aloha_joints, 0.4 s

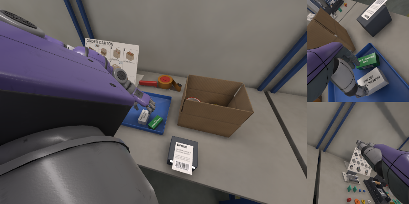R joints 36 100 -39 120 32 -16 64, 467 -370 331, 49 8 -87, 85 15 50, 30, tips 55 104 74, 26 144 97, 4 153 102, -18 147 95. L joints 57 98 -91 108 136 -23 -93, 277 402 94, 11 8 -99, -54 84 0, 57, tips 15 -11 124, 21 -82 126, 4 -82 125, -13 -82 121. Torso joints 528. Base. Head 51 48. Camera 67 61 602, 42 52 -75, 77 -63 0
[0.990, 1.707, -1.590, 1.888, 2.369, -0.405, -1.627, 0.59, 0.015, -0.011, 0.124, 0.021, -0.082, 0.126, 0.004, -0.082, 0.125, -0.013, -0.082, 0.121, 0.627, 1.744, -0.681, 2.091, 0.564, -0.273, 1.118, 0.31, 0.055, 0.104, 0.074, 0.026, 0.144, 0.097, 0.004, 0.153, 0.102, -0.018, 0.147, 0.095, 0.528, 0.000, 0.000, 0.000, 0.886, 0.841]

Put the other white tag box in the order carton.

[0.983, 1.603, -1.682, 1.785, 2.541, -0.348, -1.839, 0.62, 0.015, -0.010, 0.124, 0.021, -0.084, 0.126, 0.004, -0.084, 0.125, -0.013, -0.084, 0.121, 0.629, 1.745, -0.684, 2.092, 0.562, -0.272, 1.121, 0.31, 0.055, 0.104, 0.074, 0.026, 0.144, 0.097, 0.004, 0.153, 0.103, -0.018, 0.147, 0.095, 0.528, 0.000, 0.000, 0.000, 0.885, 0.840]
